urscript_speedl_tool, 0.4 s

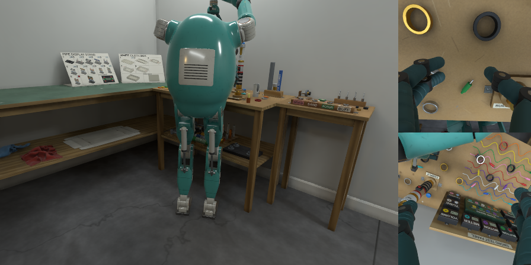R 95 -187 1896, 1 100 0, -96 1 26, 126, tips 0 -75 146, 12 74 147, -12 74 147. L 242 212 1769, 0 100 1, 76 1 -65, 53, tips 0 35 145, 12 -34 146, -12 -35 147. Base. Camera 1074, 1 32 95, 100 -3 0

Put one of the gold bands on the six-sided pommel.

speedl(in_tool([0.000, 0.000, 0.000, 0.00, 0.00, 0.00]), a=5) # right
rq_move(0) # right
set_thumb([0.000, 0.000, 0.000]) # right
set_index([0.000, 0.000, 0.000]) # right
set_middle([0.000, 0.000, 0.000]) # right
speedl(in_tool([0.122, -0.164, 0.057, 0.01, -0.01, -0.45]), a=5) # left
rq_move(147) # left
set_thumb([0.000, 0.000, 0.000]) # left
set_index([0.000, 0.000, 0.000]) # left
set_middle([0.000, 0.000, 0.000]) # left
set_base([0.000, 0.000, 0.000])
